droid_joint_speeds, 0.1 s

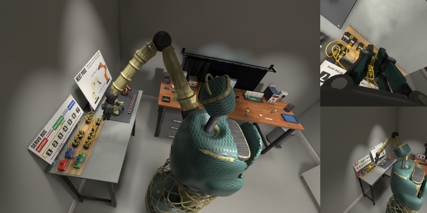R joints 150 23 6 119 -40 -23 5, 690 -277 184, 23 11 -97, -38 93 1, 13. Torso joints 706. Base. Camera 400 503 1140, -10 -71 -70, -99 -1 15

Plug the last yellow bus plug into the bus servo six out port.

[-0.14, 0.52, 0.02, -0.54, 0.34, -0.51, -1.82, 1.00, -0.005, 0.001, 0.000, 0.01]
